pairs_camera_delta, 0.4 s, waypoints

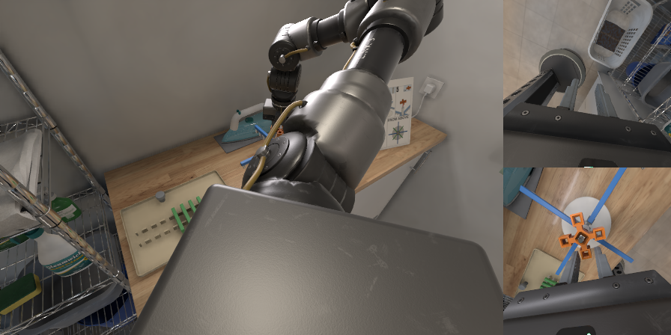R 94 -111 776, 2 62 78, 98 15 -15, 28. L -361 543 311, 0 70 72, -70 -51 50, 32. Head -74 46. Camera 1626, 0 -70 -72

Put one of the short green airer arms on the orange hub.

R: position x=-3 y=-10 z=-15 | L: position x=+0 y=+0 z=+0 | head pan=+0.1 tilt=+0.0
